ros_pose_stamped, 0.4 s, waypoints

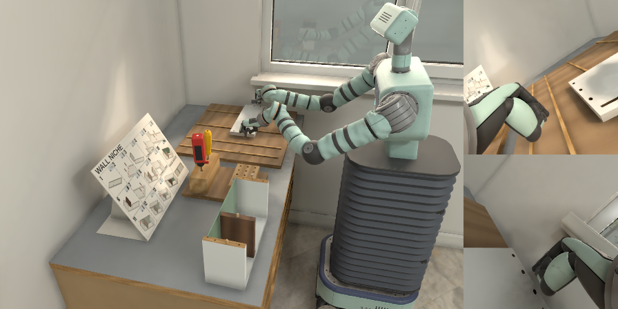R 652 -435 62, 24 -38 -89, 39 -81 45, 0, tips 18 37 67, 15 39 104, 5 37 63. L 623 -32 79, 25 -19 -95, -96 -16 -23, 0, tips 18 -37 67, 14 -40 105, 5 -37 63. Base. Camera 293 1452 912, 22 -82 -52, -97 -25 -2
right_pose: {position: {x: 0.6522, y: -0.4354, z: 0.0619}, orientation: {x: 0.948, y: 0.221, z: 0.073, w: 0.219}}
right_gripper: {position: 0.0000}
right_thumb: {thumb_x: 0.0180, thumb_y: 0.0373, thumb_z: 0.0674}
right_index: {index_x: 0.0147, index_y: 0.0393, index_z: 0.1043}
right_middle: {middle_x: 0.0050, middle_y: 0.0368, middle_z: 0.0626}
left_pose: {position: {x: 0.6234, y: -0.0319, z: 0.0792}, orientation: {x: -0.744, y: 0.648, z: -0.161, w: 0.011}}
left_gripper: {position: 0.0000}
left_thumb: {thumb_x: 0.0179, thumb_y: -0.0369, thumb_z: 0.0674}
left_index: {index_x: 0.0144, index_y: -0.0403, index_z: 0.1047}
left_middle: {middle_x: 0.0047, middle_y: -0.0367, middle_z: 0.0630}
base: {forward: 0.0000, left: 0.0000, turn_left: 0.000}

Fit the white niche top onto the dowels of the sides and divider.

right_pose: {position: {x: 0.6521, y: -0.4366, z: 0.0414}, orientation: {x: 0.947, y: 0.222, z: 0.074, w: 0.218}}
right_thumb: {thumb_x: 0.0186, thumb_y: 0.0372, thumb_z: 0.0680}
right_index: {index_x: 0.0144, index_y: 0.0402, index_z: 0.1054}
right_middle: {middle_x: 0.0050, middle_y: 0.0367, middle_z: 0.0630}
left_pose: {position: {x: 0.6233, y: -0.0322, z: 0.0793}, orientation: {x: -0.744, y: 0.648, z: -0.161, w: 0.011}}
left_thumb: {thumb_x: 0.0179, thumb_y: -0.0369, thumb_z: 0.0672}
left_index: {index_x: 0.0143, index_y: -0.0400, index_z: 0.1048}
left_middle: {middle_x: 0.0047, middle_y: -0.0362, middle_z: 0.0635}
base: {forward: 0.0001, left: -0.0001, turn_left: 0.000}
